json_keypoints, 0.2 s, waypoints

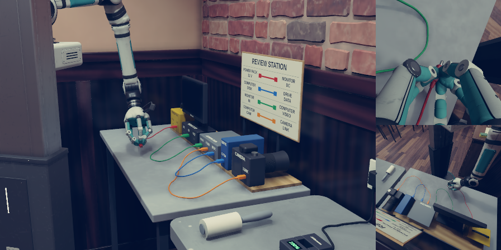R 381 -225 62, -52 -31 -80, -27 94 -19, 4, tips 0 -8 142, 8 -2 141, 5 7 140, -4 13 144, -11 -8 144. Base. Camera -1182 -823 550, 94 24 -24, 25 -97 -1
{"arm": {"points": [443.5, -187.7, 157.7, 384.7, -235.9, 64.1, 378.3, -213.4, 59.5], "thumb": [0.0, -8.0, 141.6], "index": [8.0, -2.5, 141.0], "middle": [5.1, 6.9, 140.5], "ring": [-3.5, 12.5, 143.6], "little": [-11.1, -8.1, 143.7]}, "base": [0.0, 0.0, 0.000]}

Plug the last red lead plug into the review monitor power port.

{"arm": {"points": [463.0, -182.9, 163.9, 411.9, -241.3, 71.6, 402.2, -220.5, 66.8], "thumb": [0.0, 3.0, 133.6], "index": [-9.0, 2.6, 128.0], "middle": [-4.9, -7.1, 128.5], "ring": [6.5, -9.5, 126.6], "little": [9.9, 3.9, 126.7]}, "base": [0.0, 0.0, -0.001]}
